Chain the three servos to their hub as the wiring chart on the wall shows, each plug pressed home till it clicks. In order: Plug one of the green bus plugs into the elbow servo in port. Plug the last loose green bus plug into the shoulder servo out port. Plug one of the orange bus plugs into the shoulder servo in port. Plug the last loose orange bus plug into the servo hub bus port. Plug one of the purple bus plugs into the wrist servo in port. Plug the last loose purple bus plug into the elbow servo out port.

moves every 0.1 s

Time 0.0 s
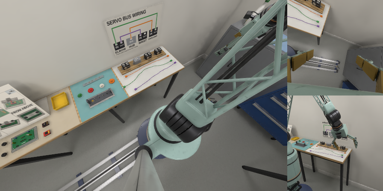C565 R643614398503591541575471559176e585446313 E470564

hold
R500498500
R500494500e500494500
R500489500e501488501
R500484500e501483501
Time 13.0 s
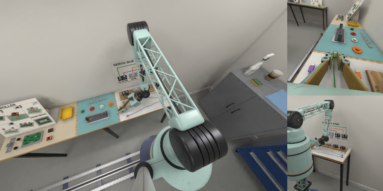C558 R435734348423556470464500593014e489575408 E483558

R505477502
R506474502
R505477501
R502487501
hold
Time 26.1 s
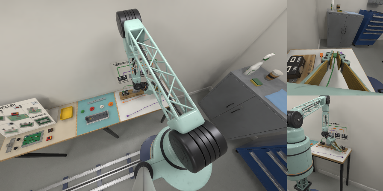C558 R552724397583555508510500400014e477559400 E483558

R497491503504498502500
R496482505509496504500
R495478506514495508500
R496482508517496511500
R496484510518498515500
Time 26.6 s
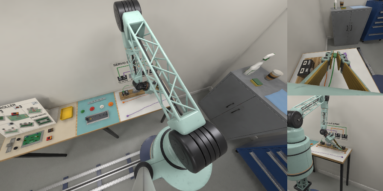C558 R550716399576561524515521403014e478548397 E483558

R495485511518501518500
R494487512517503521500
R494488514516505523500
R496490516515507524500
R496492516514509525500
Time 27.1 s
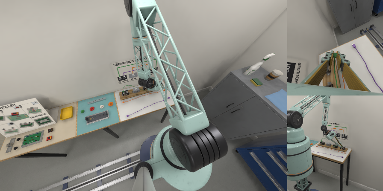C558 R547709406553574541494552415014e493531397 E483558

R495494516513509525500
R496495516511510525500
R496496517510511526500
R497498517508511527500
R497498517508511527500
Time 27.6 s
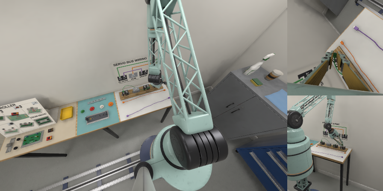C558 R545706415529582549452557433014e516521398 E483558

R498500517506511527500
R498502517505511527500
R499504517504512528500
R499505516503512528500
R500506515501511527500
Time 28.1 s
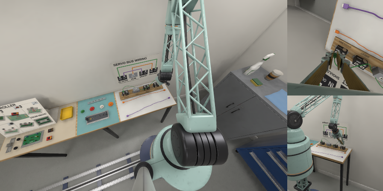C558 R543708423502585553417531454014e541520400 E483558

R501507514500510525500
R501508513499508522500
R500510512499505517500
R500511511500503511500
R501507507500501506500
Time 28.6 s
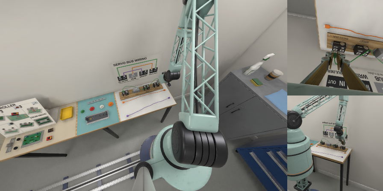C558 R542712429482583553406501467014e559525401 E483558

R501503503
hold
hold
hold
hold
